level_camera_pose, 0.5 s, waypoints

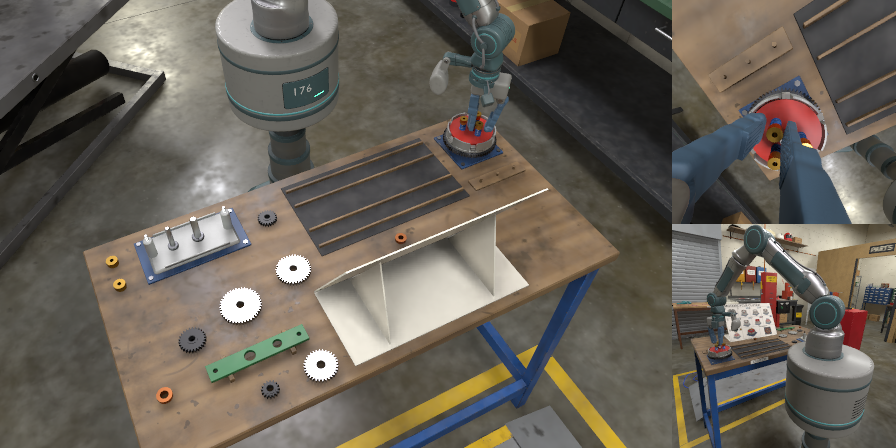R 332 996 1151, 0 100 0, -95 0 33, 24. Base. Camera 1084, -1 77 64, 100 1 0
R583749538500600500405500533024 B500500500

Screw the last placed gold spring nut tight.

R584749535500600500425500434000 B500501500
